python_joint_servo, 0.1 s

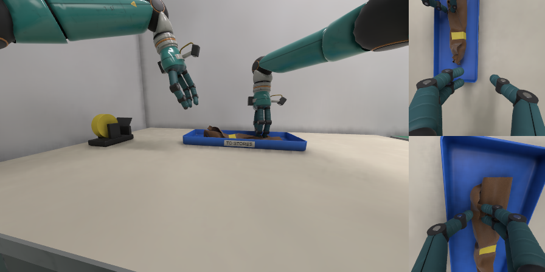R joints 117 42 -78 37 98 -97 -153, 672 -214 30, -13 2 -99, -99 10 13, 14, tips 0 -16 146, 12 16 146, -12 15 146. L joints 112 46 -51 76 -86 92 -140, 605 37 138, 5 -35 -93, -96 25 -14, 46, tips 0 32 146, 12 -31 147, -12 -31 147. Torso joints 345. Base. Head -1 12. Camera 183 -2 121, 98 -2 -20, -2 -100 0
right.servo_j([2.041, 0.738, -1.362, 0.654, 1.706, -1.685, -2.675])
right.gripper.move(0.014)
right.move_thumb(0.000, -0.016, 0.146)
right.move_index(0.012, 0.016, 0.146)
right.move_middle(-0.012, 0.015, 0.146)
left.servo_j([1.959, 0.809, -0.895, 1.333, -1.494, 1.612, -2.449])
left.gripper.move(0.046)
left.move_thumb(0.000, 0.032, 0.146)
left.move_index(0.012, -0.031, 0.147)
left.move_middle(-0.012, -0.031, 0.147)
torso.move(0.345)
base.move(0.000, 0.000, 0.000)
head.move(-0.019, 0.202)

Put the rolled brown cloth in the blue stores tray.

right.servo_j([2.035, 0.748, -1.360, 0.677, 1.706, -1.680, -2.662])
right.gripper.move(0.006)
right.move_thumb(0.000, -0.011, 0.146)
right.move_index(0.012, 0.012, 0.146)
right.move_middle(-0.012, 0.012, 0.146)
left.servo_j([1.960, 0.808, -0.896, 1.330, -1.494, 1.612, -2.450])
left.gripper.move(0.047)
left.move_thumb(0.000, 0.033, 0.146)
left.move_index(0.012, -0.032, 0.146)
left.move_middle(-0.012, -0.032, 0.147)
